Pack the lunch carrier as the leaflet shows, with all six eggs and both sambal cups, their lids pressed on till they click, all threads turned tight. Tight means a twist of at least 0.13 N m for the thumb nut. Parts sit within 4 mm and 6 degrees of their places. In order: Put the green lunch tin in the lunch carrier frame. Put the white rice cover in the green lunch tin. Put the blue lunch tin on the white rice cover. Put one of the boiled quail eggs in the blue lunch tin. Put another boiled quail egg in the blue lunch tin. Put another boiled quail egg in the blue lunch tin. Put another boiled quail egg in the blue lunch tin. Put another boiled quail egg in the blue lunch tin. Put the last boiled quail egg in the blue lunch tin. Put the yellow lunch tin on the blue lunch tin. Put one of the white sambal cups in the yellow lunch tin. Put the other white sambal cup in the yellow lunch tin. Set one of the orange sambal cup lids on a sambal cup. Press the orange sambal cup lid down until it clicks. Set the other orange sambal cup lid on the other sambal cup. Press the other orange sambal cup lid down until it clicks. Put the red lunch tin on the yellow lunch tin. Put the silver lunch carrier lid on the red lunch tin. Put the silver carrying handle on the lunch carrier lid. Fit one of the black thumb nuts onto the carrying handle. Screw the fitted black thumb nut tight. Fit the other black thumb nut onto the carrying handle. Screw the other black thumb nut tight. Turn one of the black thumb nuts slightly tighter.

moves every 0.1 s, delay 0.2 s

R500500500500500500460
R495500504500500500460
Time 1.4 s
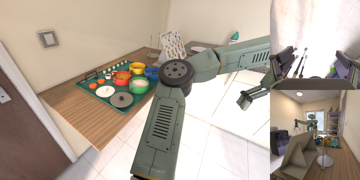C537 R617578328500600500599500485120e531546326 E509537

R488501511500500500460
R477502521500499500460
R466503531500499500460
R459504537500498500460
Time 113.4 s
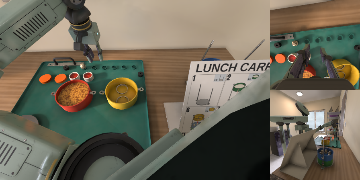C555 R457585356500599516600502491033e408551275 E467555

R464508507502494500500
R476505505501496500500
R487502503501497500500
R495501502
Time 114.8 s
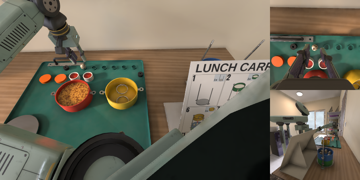C555 R435592361499598519600500504033e405557269 E467555

R499519500
R500511500
R500505499
hold
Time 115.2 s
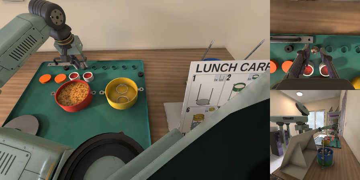C555 R435600361499598519600500504033e404562268 E467555

R500501500
R500500500500500500490
hold
R500500500
hold
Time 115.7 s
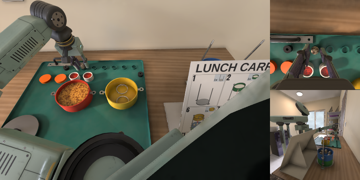C555 R435601361499598519600500504032e404562267 E467555

hold
hold
R500490500
R501481500
R505475500500501500500
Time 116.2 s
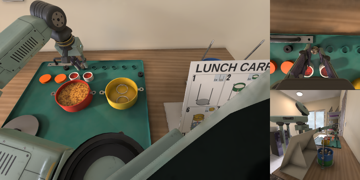C555 R435601361499598519600500505024e404562267 E467555

R512476500499503500500
R528478500499507500500
R543480500499510501500
R551483499499511501500
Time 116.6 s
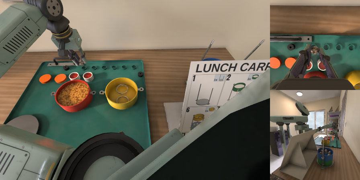C555 R436593361499598519600500504024e405557269 E467555

R554485498499512500500
R554487498499513500500
R555487499499513500500
R555488500499512500500
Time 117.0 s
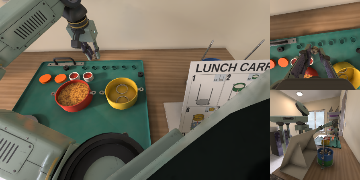C555 R454585361501598518599501489024e409552278 E467555

R556488499499512499500
R555488499499513499500
R555487499499513499500
R554487499500512500500
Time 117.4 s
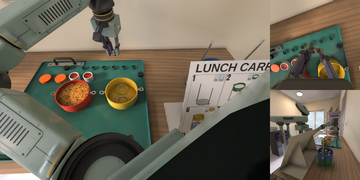C555 R480579360504599516595501469024e417546290 E467555

R553488499500512500500
R556488498500513499500
R556488498499513499500
R555488498500513499500
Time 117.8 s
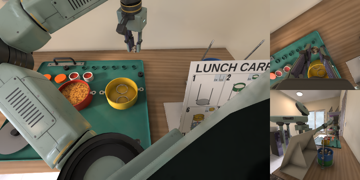C555 R503574360506599514588501452024e428541304 E467555

R554489497500512499500
R555490495500512499500
R555491494500513499500e542503527
R554492493501513499500e542507526
